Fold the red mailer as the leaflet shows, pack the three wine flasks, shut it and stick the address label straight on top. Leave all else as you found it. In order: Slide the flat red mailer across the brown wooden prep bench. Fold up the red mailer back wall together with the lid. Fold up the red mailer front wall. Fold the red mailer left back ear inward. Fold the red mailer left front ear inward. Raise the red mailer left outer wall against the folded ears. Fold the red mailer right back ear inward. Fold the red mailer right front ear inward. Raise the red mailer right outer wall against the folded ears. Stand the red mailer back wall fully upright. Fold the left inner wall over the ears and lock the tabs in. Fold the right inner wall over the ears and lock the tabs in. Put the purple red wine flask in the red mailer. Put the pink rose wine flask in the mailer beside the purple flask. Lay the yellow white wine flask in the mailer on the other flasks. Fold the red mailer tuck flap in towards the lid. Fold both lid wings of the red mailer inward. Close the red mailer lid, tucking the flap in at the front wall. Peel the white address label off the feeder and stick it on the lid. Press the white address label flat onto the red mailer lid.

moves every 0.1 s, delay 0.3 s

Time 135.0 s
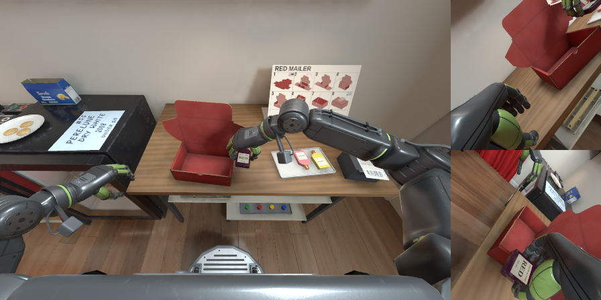C550 R509609332504599514401502515045t516515624i521576625m504576625r487575621l473572609e598572299 L418616308511596526462528412040t514480624i521425625m504425625r487425622l472423609e391605207 E500550

R448501510500500500500
R450503509
R461508508501500500500
R474512505t501515498e474502504
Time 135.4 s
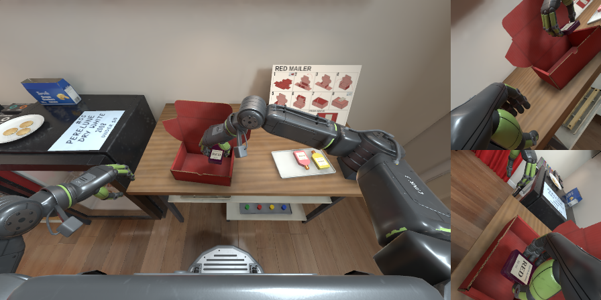C550 R483610337504599513401502515045t514515624i521576625m504576625r487575621l473572609e576573309 L418616308511596526462528412040t514480624i521425625m504425625r487425622l472423609e391605207 E500550

R488508502
hold
hold
hold
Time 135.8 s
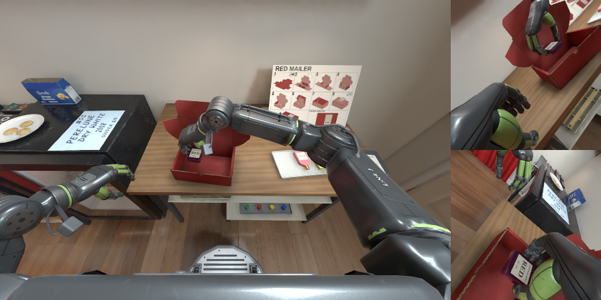C550 R470614340505599513401503515045t515515624i521576625m504576625r487575621l473572609e564573312 L419616308511596526462528412040t514480624i521425625m504425625r487425622l472423609e392605207 E500550

hold
hold
hold
R502498499
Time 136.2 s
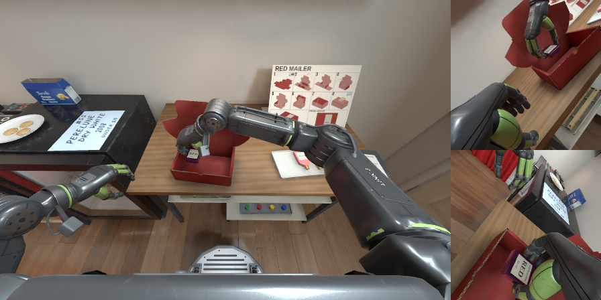C550 R470615340504599514401502515045t515515624i521576625m504576625r487575621l473572609e564574312 L418616308511596526462528412040t514480624i521425625m504425625r487425622l472423609e391605207 E500550

hold
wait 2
R501513500
R501527500
R501532500
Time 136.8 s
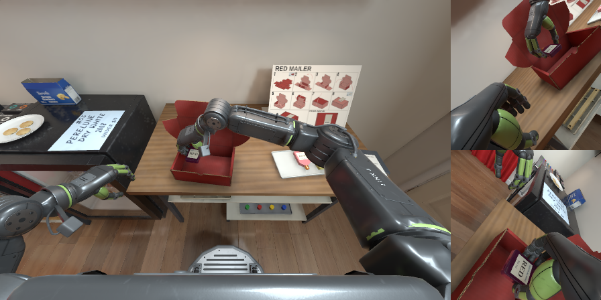C550 R470614340504599514401502515045t515515624i521576625m504576625r487575621l473572609e564574312 L418616308511596526462528412040t514480624i521425625m504425625r487425622l472423609e391605207 E500550

R501530500
R501525500
R501520499
R501515499
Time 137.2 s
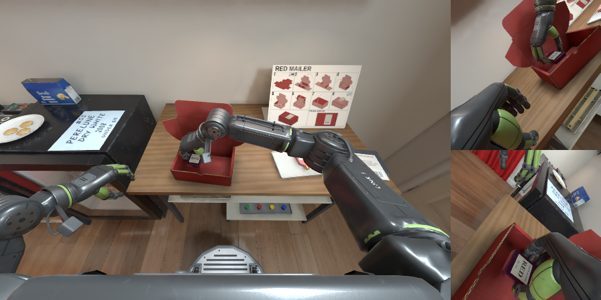C550 R470626340504599513401502515045t515515624i521576625m504576625r487575621l473572609e564580309 L418616308511596526462528412040t514480624i521425625m504425625r487425622l472423609e391605207 E500550

R501512499
R501511500
R501510500
R501505499
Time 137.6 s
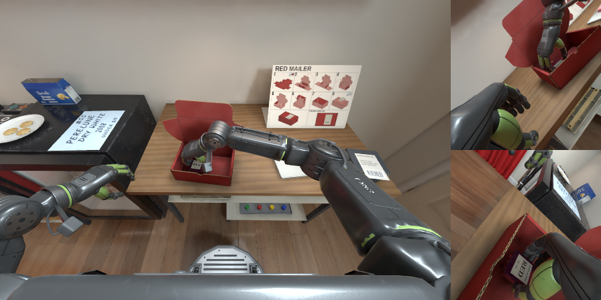C550 R470635340504599514401502515045t515515624i521576625m504576625r487575621l473572609e563585308 L418616308511596526462528412040t514480624i521425625m504425625r487425622l472423609e391605207 E500550

hold
hold
hold
Rt501508499i500496499m500498499r500499500
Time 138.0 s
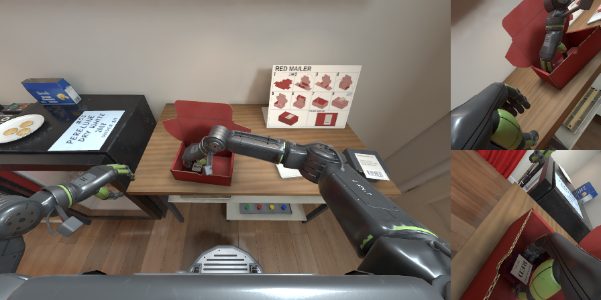C550 R470638341504599514401502515045t515515624i521575625m504575625r487575621l473572609e563586307 L418616308511596526462528412040t514480624i521425625m504425625r487425622l472423609e391605207 E500550

Rt501500500i500499500m500499500r500499500
R502501499t500498500i500502500m500502500r500502500l500502500
Rt499496500i500504500m500504500r500505500l500505500
Ri500504500m500504500
Rt500498500
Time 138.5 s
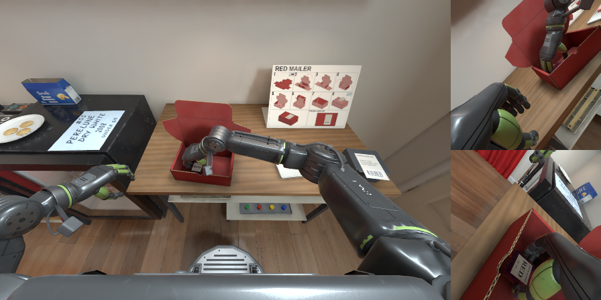C550 R470638341504599514401501515048t515513624i520576625m504576625r487575621l473573609e563586307 L418616308511596526462528412040t514480624i521425625m504425625r487425622l472423609e391605207 E500550

Rt500499500i500503500
Rt500501500
Rt500501500i500503501
hold
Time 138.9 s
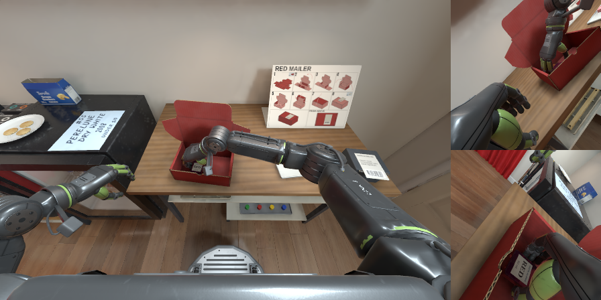C550 R470638341504599514401501515054t515510624i520579625m504580625r487580621l473577609e563586307 L418616308511596526462528412040t514480624i521425625m504425625r487425622l472423609e391605207 E500550

R502495499
R502483499
R501469500m500501500r500501500l500506500
R501458500t500501500i501500499e500476509
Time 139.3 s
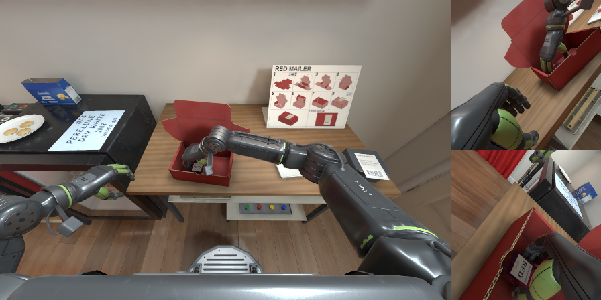C550 R470637340504599514401502515054t515511624i520581626m504580625r487580621l473577609e563586308 L418616308511596526462528412040t514480624i521425625m504425625r487425622l472423609e391605207 E500550

R504452498
R509449496
R522458494t500501500
R540475492
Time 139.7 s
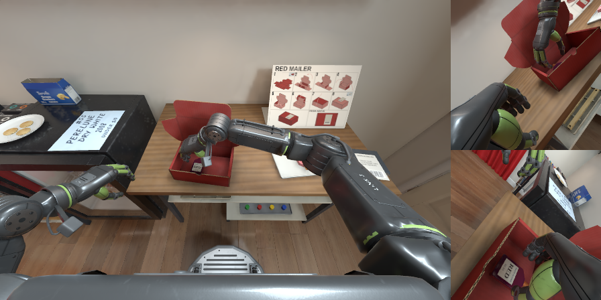C550 R471621341504599514401502515054t515512624i521581625m504581625r487581621l473583609e565577310 L418616308511596526462528412040t514480624i521425625m504425625r487425622l472423609e391605207 E500550

R551489489i500499500
R555495488
R555498488e550498479
R554499488500499501500e550497474
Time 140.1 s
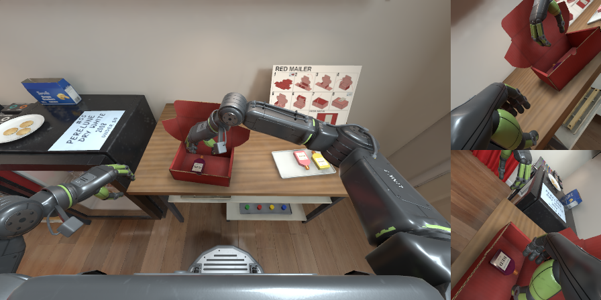C550 R486609337504599514401502515053t515512624i521581625m504581625r487581621l473583609e579572308 L419616308511596526462528412040t514480624i521425625m504425625r487425622l472423609e391605207 E500550

R554500489
R555499490
R555499493499499500500
R555500497499498500500
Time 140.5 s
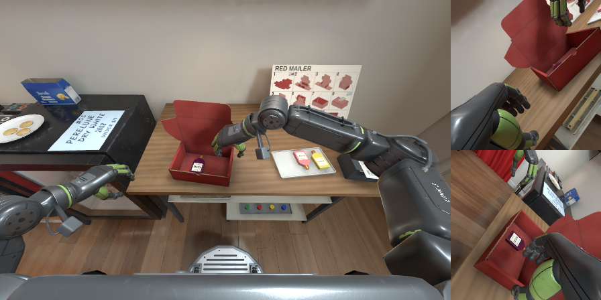C550 R509608332503599515401501515053t515513624i521581625m504581625r487581621l473583609e601571297 L418616308511596526462528412040t514480624i521425625m504425625r487425622l472423609e391605207 E500550

R555500502499497500500
R555500507500496500500
R554500512500495499500
R552500516499494499500
